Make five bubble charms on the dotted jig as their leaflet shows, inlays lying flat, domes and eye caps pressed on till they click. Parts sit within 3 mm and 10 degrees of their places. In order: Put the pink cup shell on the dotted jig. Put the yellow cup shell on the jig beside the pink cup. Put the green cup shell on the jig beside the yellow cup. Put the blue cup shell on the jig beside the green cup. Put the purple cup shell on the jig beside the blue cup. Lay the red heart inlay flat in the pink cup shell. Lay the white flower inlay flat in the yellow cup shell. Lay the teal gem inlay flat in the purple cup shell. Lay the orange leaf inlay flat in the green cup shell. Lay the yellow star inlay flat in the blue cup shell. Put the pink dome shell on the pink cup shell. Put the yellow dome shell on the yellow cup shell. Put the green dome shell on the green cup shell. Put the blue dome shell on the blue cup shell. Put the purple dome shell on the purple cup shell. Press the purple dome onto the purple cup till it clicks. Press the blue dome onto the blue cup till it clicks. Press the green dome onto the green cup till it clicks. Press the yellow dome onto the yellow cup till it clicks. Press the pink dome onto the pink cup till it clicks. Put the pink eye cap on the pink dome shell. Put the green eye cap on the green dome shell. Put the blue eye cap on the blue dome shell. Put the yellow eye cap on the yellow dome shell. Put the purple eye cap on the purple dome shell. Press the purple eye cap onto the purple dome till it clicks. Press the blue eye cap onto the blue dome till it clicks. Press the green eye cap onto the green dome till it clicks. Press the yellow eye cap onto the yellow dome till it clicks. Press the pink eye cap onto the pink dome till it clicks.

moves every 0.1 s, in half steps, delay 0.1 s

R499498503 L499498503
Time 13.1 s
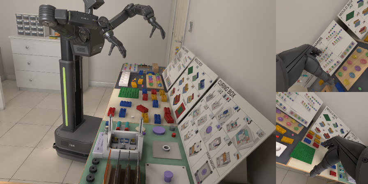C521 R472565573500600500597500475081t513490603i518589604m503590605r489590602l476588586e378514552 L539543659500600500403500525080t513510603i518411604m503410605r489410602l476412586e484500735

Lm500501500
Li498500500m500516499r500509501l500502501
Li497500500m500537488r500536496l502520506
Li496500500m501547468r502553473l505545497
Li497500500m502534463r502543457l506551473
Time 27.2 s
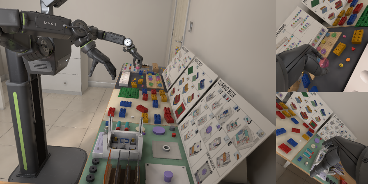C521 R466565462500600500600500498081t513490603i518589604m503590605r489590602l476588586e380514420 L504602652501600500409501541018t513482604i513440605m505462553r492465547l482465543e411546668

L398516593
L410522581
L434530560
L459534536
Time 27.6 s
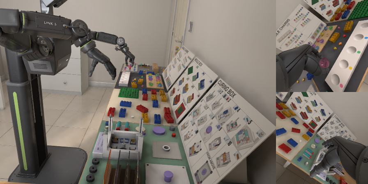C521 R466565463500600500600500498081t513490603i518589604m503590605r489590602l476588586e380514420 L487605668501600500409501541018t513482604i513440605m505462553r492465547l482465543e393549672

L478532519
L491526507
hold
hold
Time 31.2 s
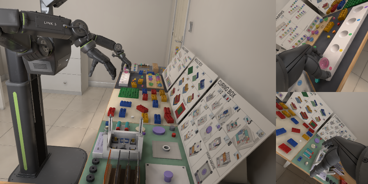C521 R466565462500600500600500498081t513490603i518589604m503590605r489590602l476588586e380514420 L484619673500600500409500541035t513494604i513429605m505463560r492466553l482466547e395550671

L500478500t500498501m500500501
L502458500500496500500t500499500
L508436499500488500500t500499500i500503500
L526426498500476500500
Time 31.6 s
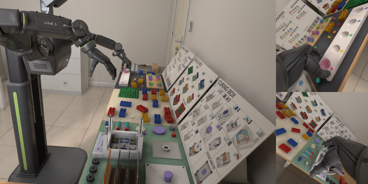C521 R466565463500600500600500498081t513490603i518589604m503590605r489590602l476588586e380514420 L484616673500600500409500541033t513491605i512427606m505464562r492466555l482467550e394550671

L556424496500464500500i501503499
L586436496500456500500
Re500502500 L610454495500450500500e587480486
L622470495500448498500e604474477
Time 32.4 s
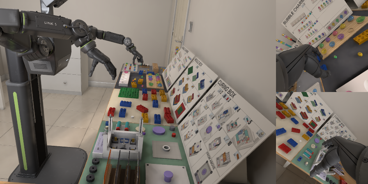C521 R466565462500600500600500498081t513490603i518589604m503590605r489590602l476588586e380514420 L509602672499600499400499499030t513490604i513431605m505464562r492466555l482467550e413545667

L620500493502450498500
L600506494502458498500
L572514494502468498500
L544520496
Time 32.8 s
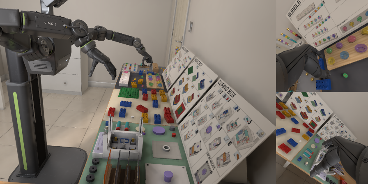C521 R467565462500600500600500498081t513490603i518589604m503590605r489590602l476588586e380514420 L528602671499600499404499474030t513490604i513431605m505464562r492466555l482467550e432544657

L520522499
L508518499502496500500
hold
hold
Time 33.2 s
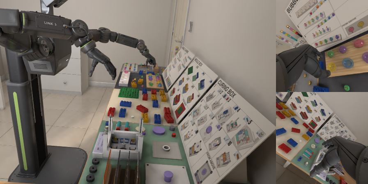C521 R466565462500600500600500498081t513490603i518589604m503590605r489590602l476588586e380514420 L533606671500600499406500466030t513490604i513431605m505464562r492466555l482467550e438547652

hold
hold
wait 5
L498506502
L499516506502498500500
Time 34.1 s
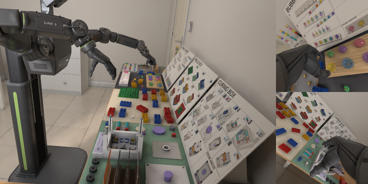C521 R466565462500600500600500498081t513490603i518589604m503590605r489590602l476588586e380514420 L534606671500600500406500465030t513490604i513431605m505464562r492466555l482467550e439547652

L501530506
L499542504e512516488
L498548500
L498548500
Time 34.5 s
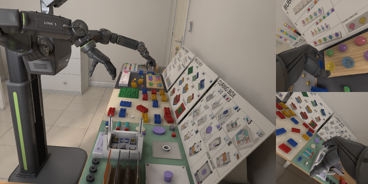C521 R466565462500600500600500498081t513490603i518589604m503590605r489590602l476588586e380514420 L534610672500600500406500465030t513490604i513431605m505464562r492466555l482467550e440549651

L498542498
L498534500
L498526498
L498516498
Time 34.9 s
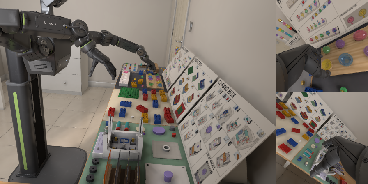C521 R466565462500600500600500498081t513490603i518589604m503590605r489590602l476588586e380514420 L534617672500600500406500465030t513490604i513431605m505464562r492466555l482467550e441552649

L498510498
hold
hold
hold
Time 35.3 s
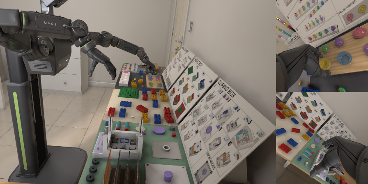C521 R466565462500600500600500498081t513490603i518589604m503590605r489590602l476588586e380514420 L534619672500600500406500465030t513490604i513431605m505464562r492466555l482467550e442553649

hold
Lt500495500i500505500
hold
Li500505500
Lt500496500i500504500
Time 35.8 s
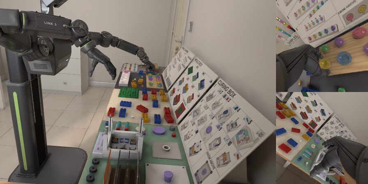C521 R466565462500600500600500498081t513490603i518589604m503590605r489590602l476588586e380514420 L534620672500600500406500465024t513487604i513435605m505464562r492466555l482467550e442553649

Lt500496500i500504500
Li500504500
Lt499496500
Lt500497500
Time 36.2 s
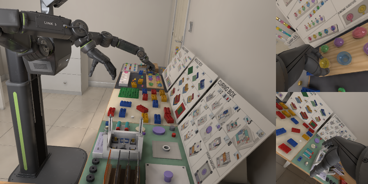C521 R466565462500600500600500498081t513490603i518589604m503590605r489590602l476588586e380514420 L534620672500600500406500465020t513484605i513439605m505464562r492466555l482467550e442553649

Lt500492499i500506499m500500498r500500498l500500498
Li501508499m500500497
Lt501491498i501510498r500500497l501500498
Lt501491498m500500497l501500498
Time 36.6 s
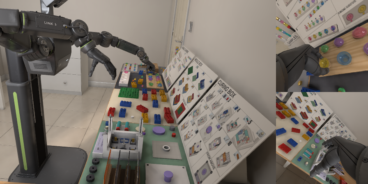C521 R466565462500600500600500498081t513490603i518589604m503590605r489590602l476588586e380514420 L534620672500600500406500465018t513482605i513439605m505464560r492466554l482467548e442553649

Lr500500498
Lm500500497r500500498l500500498
Lr500500498l500500498
hold
Lm500500498r500500498l500500498
L498490500
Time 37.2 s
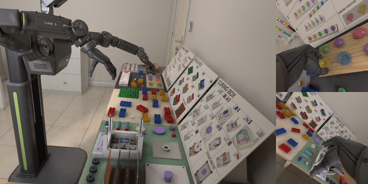C521 R466565462500600500600500498081t513490603i518589604m503590605r489590602l476588586e380514420 L534620672500600500406500465018t513482604i513440605m505464556r492466550l483467545e442553649

L498478500
L494456499m500499498r499499498l500499499
L485432496
L462418491
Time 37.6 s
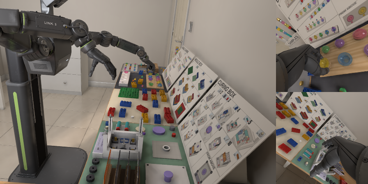C521 R466565462500600500600500498081t513490603i518589604m503590605r489590602l476588586e380514420 L534617672500600500406500465018t513482604i513440605m505463554r492466549l482467544e441552649

L431418481e418440564
L399432472e392448576
L376452463e373466576
L363472459498500500500e366490569
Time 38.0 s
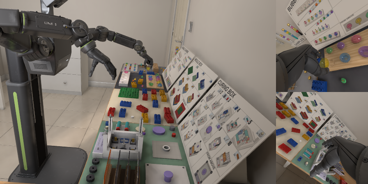C521 R466565462500600500600500498081t513490603i518589604m503590605r489590602l476588586e380514420 L527606670500600501406501465018t513482604i513440605m505463553r491465548l482466543e431543658

L359488457
L359498457
L359506457
L367512458
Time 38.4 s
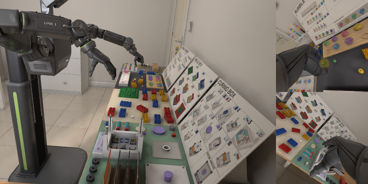C521 R466565462500600500600500498081t513490603i518589604m503590605r489590602l476588586e380515421 L506602664501600501407501464018t513482604i513440605m505463553r491465548l482466543e411544668

L380520464
L407528473
L439534482
L466534491
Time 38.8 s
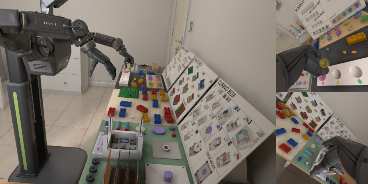C521 R466565462500600500600500498081t513490603i518589604m503590605r489590602l476588586e380515421 L488605658501600501407501464018t513482604i513440605m505463553r491465548l482466543e393551672

L485530494
L493520497
L496512499
hold
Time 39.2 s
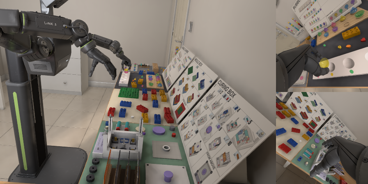C521 R466565462500600500600500498081t513490603i518589604m503590605r489590602l476588586e380515421 L484610657500600500406500465018t513482604i513440605m505463553r491465548l482466543e391552672

hold
hold
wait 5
L498508498
L498520498
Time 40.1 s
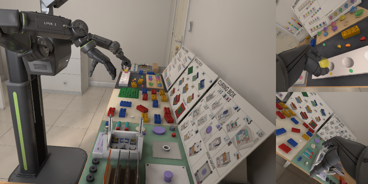C521 R466565462500600500600500498081t513490603i518589604m503590605r489590602l476588586e380515421 L484610657500600500406500465018t513482604i513440605m505463553r491465548l482466543e391552672

L498530498
L498534500
L498532500
L498526500
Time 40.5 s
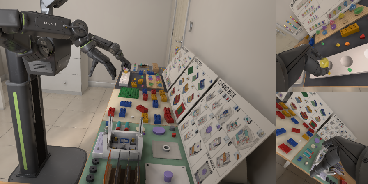C521 R466565462500600500600500498081t513490603i518589604m503590605r489590602l476588586e380515421 L484614657500600500406500465018t513482604i513440605m505463553r491465548l482466543e391552672

L498520500
L498512500
L498508500
hold
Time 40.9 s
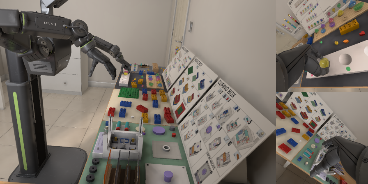C521 R466565462500600500600500498081t513490603i518589604m503590605r489590602l476588586e380515421 L484618657500600500406500465018t513482604i513440605m505463553r491465548l482466543e393552672

hold
hold
Lt500495499i501505499r500499500
Lt500501500i500501500r500500499
Li500499500r500501500
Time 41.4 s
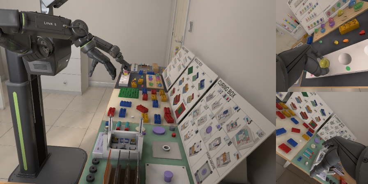C521 R466565462500600500600500498081t513490603i518589604m503590605r489590602l476588586e380515421 L483618657500600500406500465019t513482604i513439605m505463553r491465548l482466543e393552672

Lt500502500i500498500r500501500
Lt500502500i500497500
Lt500503500i500497500r500499500
Lt500508500i500493500m500501503r500500502l500500502
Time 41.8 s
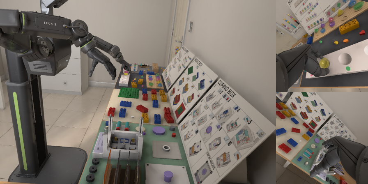C521 R466565462500600500600500498081t513490603i518589604m503590605r489590602l476588586e380515421 L484618657500600500406500465022t513484604i513437605m505463553r492466548l482466543e393552672

Lt500508500i500492500m500500505r500500504l500501502
Lt500508500i500493500m500500506l500501505
Li500495500m500500505
L498492498m500500504r500500502
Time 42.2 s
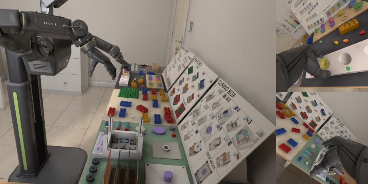C521 R466565462500600500600500498081t513490603i518589604m503590605r489590602l476588586e380515421 L484619657500600500406500465033t513492604i513429605m505463559r492466551l482467547e393552672

L498478498i500502500m500500503
L503456493500504500500t500498500r500500502l500500502
L510432488500510500500t500497500i500503500
L530422470500518500500r500500502
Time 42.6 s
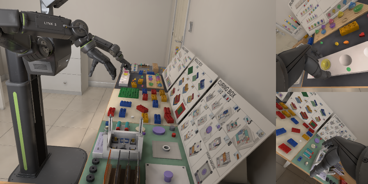C521 R466565462500600500600500498081t513490603i518589604m503590605r489590602l476588586e380515421 L484614657500600500406500466033t513492604i513430605m505463562r492466554l482467550e392552672

L555426446500526500500
L578440422500532500500
L592458406500534500500r500500501
L599472399500534500500
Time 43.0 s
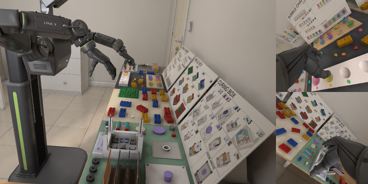C521 R466565462500600500600500498081t513490603i518589604m503590605r489590602l476588586e380515421 L494604647500600500402500480031t513491604i513430605m505463562r492466555l482467550e402547670

L600482395500536498500
L602488395498536498500
L602494395498536498500
L604496394500536498500
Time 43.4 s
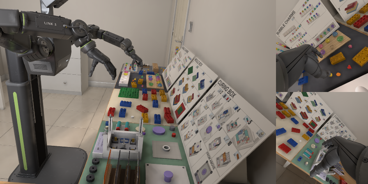C521 R466565462500600500600500498081t513490603i518589604m503590605r489590602l476588586e380515421 L508602634499600500400499496031t513491604i513430605m505463562r492466556l482467550e415543666

L604500394500536498500
L599500399500534498500
L590502407500532498500
L572506425500526498500
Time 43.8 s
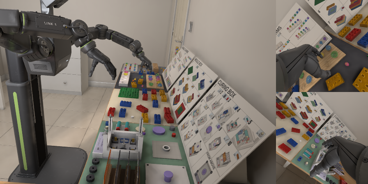C521 R466565462500600500600500498081t513490603i518589604m503590605r489590602l476588586e380515421 L525602616499600500401499517031t513491604i513430605m505463562r492466556l482467550e437541653

L551512446499518496500
L528520470
L514520486
L503518495500502498500
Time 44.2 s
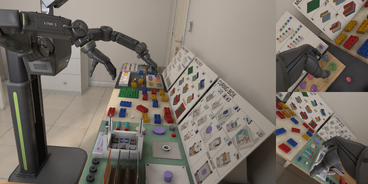C521 R466565462500600500600500498081t513490603i518589604m503590605r489590602l476588586e380515421 L532604609500600500403500525031t513491604i513430605m505463562r492466556l482467550e443543647

hold
hold
hold
hold
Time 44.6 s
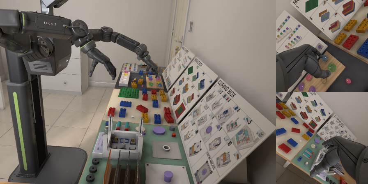C521 R466565462500600500600500498081t513490603i518589604m503590605r489590602l476588586e380515421 L532606609500600500403500525031t513491604i513430605m505463562r492466556l482467550e444544647

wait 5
L500508502
L501518504
L501532504
L500542502
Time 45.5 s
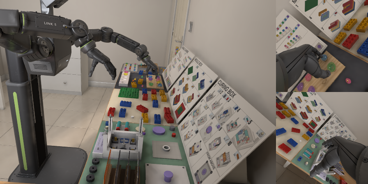C521 R466565462500600500600500498081t513490603i518589604m503590605r489590602l476588586e380515421 L532607609500600500403500525031t513491604i513430605m505463562r492466556l482467550e444544647

L498548500
L498550500e511518490
L498542500500498500500
L498534500
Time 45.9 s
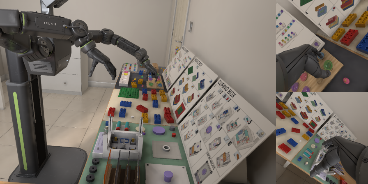C521 R466565462500600500600500498081t513490603i518589604m503590605r489590602l476588586e380515420 L532616610500600500403500525031t513491604i513430605m505463562r492466556l482467550e445548646

L498524500
L498518500
hold
hold
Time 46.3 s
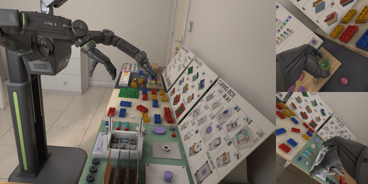C521 R466565462500600500600500498081t513490603i518589604m503590605r489590602l476588586e380515420 L532619610500600500403500525031t513491604i513430605m505463562r492466556l482467550e446549645

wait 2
Lt500497500i500503500
Lt500495500i500505500
Lt500495500i500505500
Lt500496500i500505500
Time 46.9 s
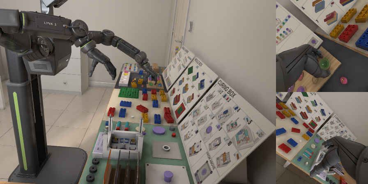C521 R466565462500600500600500498081t513490603i518589604m503590605r489590602l476588586e380515420 L532619610500600500403500524028t513488604i513433605m505463562r492466556l482467550e446549645

Lt500496500i500505500
Lt500496500i500504500
Lt500496500i500504500
Lt500499500i500501500
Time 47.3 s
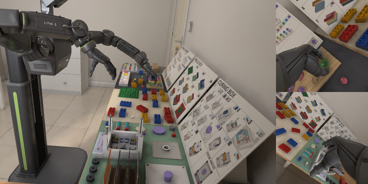C521 R466565462500600500600500498081t513490603i518589604m503590605r489590602l476588586e380515420 L532619610500600500403500524020t513484604i513439605m505463562r492466556l482467550e446549645

Lt500495499i500505499m500500499r500500499l501500499
Lt500492498i501509498m500500497r500500497l501500498
hold
Lt500491499i501509499m500500497l501500498
Lm500500497r500500498l501500498
Lr500500498
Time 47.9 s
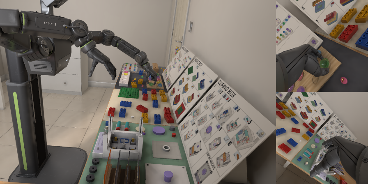C521 R466565462500600500600500498081t513490603i518589604m503590605r489590602l476588586e380515420 L532619610500600500403500524019t513483604i513440605m505463559r492466553l483467548e446549645

Li501509498m500500497r500500498l500500498
hold
Lm500500498r500500498l500500498
L498496500t501491498m500500498r500500498
L498484500
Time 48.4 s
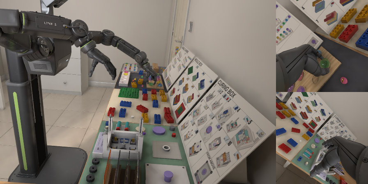C521 R466565462500600500600500498081t513490603i518589604m503590605r489590602l476588586e380515420 L532619610500600500403500524019t513483605i513440605m505463555r492466550l482467545e446549645

L496468501
L487440506m500499499r500499499l500499499
L472420516
L444416536
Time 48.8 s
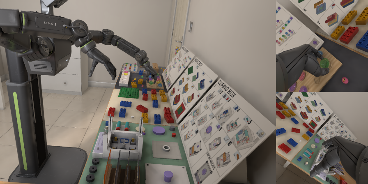C521 R466565462500600500600500498081t513490603i518589604m503590605r489590602l476588586e380515420 L532614610500600500403500524019t513483604i513440605m505462553r492466549l482467544e444546647

L415426554e417466572
L391448570r499499499l500499499e398480581
L378466580e379492584
L370482583e371506577
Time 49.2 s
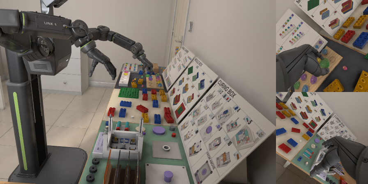C521 R466565462500600500600500498081t513490603i518589604m503590605r489590602l476588586e380515420 L522604616501600500403501524019t513483604i513440605m505462553r492465548l482466543e434543656

L368492583
L368500583
L370508581
L377516576
